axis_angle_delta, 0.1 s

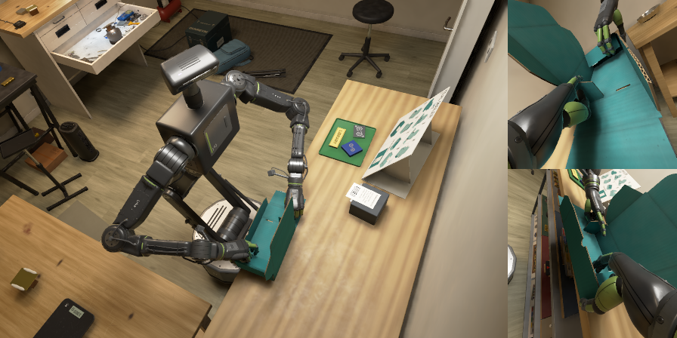R 344 -318 896, 15 3 -99, 59 80 11, 64, tips 16 11 124, 24 87 126, 6 93 125, -9 41 64, -21 39 60. L 425 -80 856, 12 -36 -93, -33 87 -37, 0, tips 22 -87 79, 26 -144 96, 6 -40 64, -10 -38 58, -22 -38 54. Base. Camera 751 -705 2138, -36 49 -79, 87 47 -11

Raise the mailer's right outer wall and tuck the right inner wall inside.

right position: 0.1 -0.3 -0.3; rotation: 0.00 -0.53 0.85 7.7; gripper: 6.4; thumb: -0.1 0.0 0.1; index: 0.0 0.1 0.0; middle: 0.0 -0.1 0.0; ring: 0.0 0.0 0.1; little: 0.0 0.1 -0.1
left position: 0.0 0.3 -1.0; rotation: 0.91 0.40 0.13 1.8; thumb: 0.0 -0.1 -0.1; index: -0.2 0.6 0.7; ring: 0.0 0.0 0.0; little: 0.0 0.0 0.0
base: 0.0 0.0 0.0
